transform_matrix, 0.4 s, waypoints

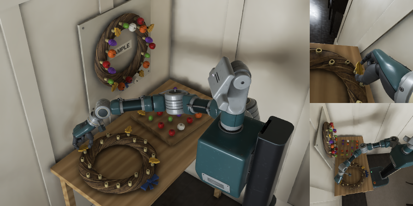R 705 62 75, 0 4 -100, 69 72 3, 23, tips 15 20 124, 15 71 125, 6 44 67, -9 41 59, -21 40 54. Base. Camera -247 903 1317, 43 -65 -62, -83 -56 0
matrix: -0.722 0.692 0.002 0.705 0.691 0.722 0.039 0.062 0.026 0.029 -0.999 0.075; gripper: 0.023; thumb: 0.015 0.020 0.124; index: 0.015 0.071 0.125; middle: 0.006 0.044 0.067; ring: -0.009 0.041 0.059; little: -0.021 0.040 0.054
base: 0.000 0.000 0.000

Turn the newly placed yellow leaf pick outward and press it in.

matrix: -0.434 0.901 0.016 0.706 0.901 0.433 0.032 0.060 0.022 0.028 -0.999 0.076; gripper: 0.008; thumb: 0.015 0.025 0.123; index: 0.015 0.065 0.124; middle: 0.006 0.045 0.065; ring: -0.010 0.041 0.059; little: -0.021 0.041 0.053
